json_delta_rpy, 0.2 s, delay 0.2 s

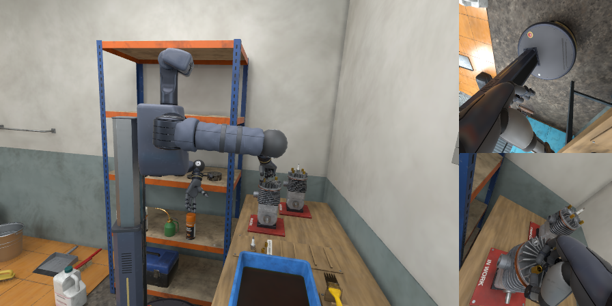R 521 80 257, 0 -1 -100, 63 78 -1, 9, tips 18 30 106, 18 65 107, 6 44 72, -10 41 63, -22 40 56. L 199 150 120, 26 -88 -40, 57 -20 80, 96, tips 15 12 123, 21 -106 124, 4 -106 125, -13 -107 122, -28 -104 102. Base. Camera 116 -969 602, 20 96 -18, 98 -19 5

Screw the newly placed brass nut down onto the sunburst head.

{"right": {"position": {"x": 0.8, "y": 0.8, "z": -0.4}, "rotation": {"roll": -0.2, "pitch": 0.1, "yaw": 14.8}, "grip": 0.03, "index": {"index_x": 1.1, "index_y": -0.7, "index_z": 0.1}}}
